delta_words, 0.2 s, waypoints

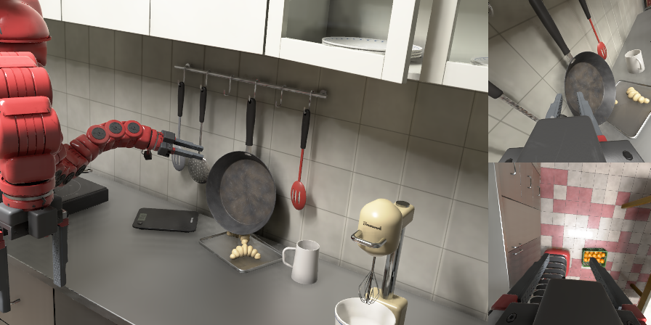R -269 448 703, 0 100 0, -58 0 -81, 80. L -106 568 1770, 93 27 24, 9 46 -88, 28. Camera 862, 2 32 95, 100 -7 0

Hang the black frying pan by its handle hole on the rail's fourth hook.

R right 0 tipaway 0 L left 13 up 1 near 6 tipaway 0
